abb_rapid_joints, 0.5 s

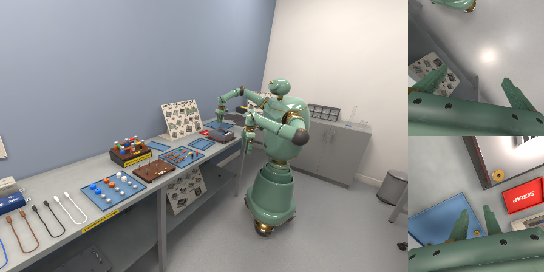R joints 131 54 -124 105 130 -90 124, 510 -297 99, 1 0 -100, 78 62 1, 30. L joints 100 72 -78 121 136 -122 92, 433 331 123, 1 0 -100, -1 100 0, 110. Torso joints 229. Base. Camera 817 1422 627, -9 -93 -37, -100 7 7
T_ROB_R: MoveAbsJ [131.4,53.6,-123.7,105.4,129.7,-90.0,123.6], vmax, fine, tool0;
T_ROB_R: g_MoveTo 30.3;
T_ROB_L: MoveAbsJ [100.5,71.8,-78.1,121.3,136.0,-121.6,91.8], vmax, fine, tool0;
T_ROB_L: g_MoveTo 110.0;
Set_torso [228.5];
Set_base [0.0,0.0,0.0];

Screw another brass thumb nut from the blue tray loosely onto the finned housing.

T_ROB_R: MoveAbsJ [124.9,68.3,-113.6,101.3,129.0,-102.5,56.0], vmax, fine, tool0;
T_ROB_L: MoveAbsJ [100.5,71.8,-78.1,121.3,135.9,-121.7,91.9], vmax, fine, tool0;
Set_base [-0.1,-0.1,0.0];
